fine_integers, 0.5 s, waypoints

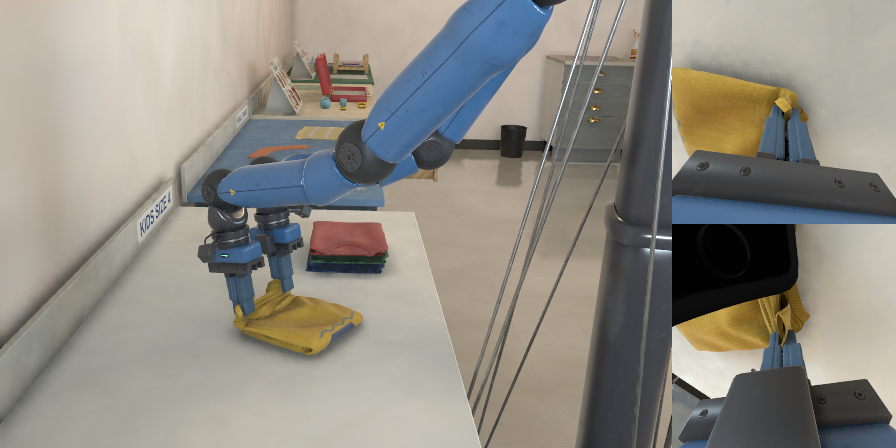R 517 -76 50, -18 5 -98, 94 -27 -19, 6. L 553 46 50, -18 5 -98, 94 -27 -19, 8. Base. Camera 89 1144 605, 24 -92 -31, -97 -26 2
51701,-7597,4999,-23835,-17994,1795,579,55291,4632,5040,-23877,-17969,1689,782,0,0,0

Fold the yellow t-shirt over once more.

51718,-7603,5037,-23832,-17993,1801,421,55289,4636,5100,-23878,-17970,1681,806,7,-13,0
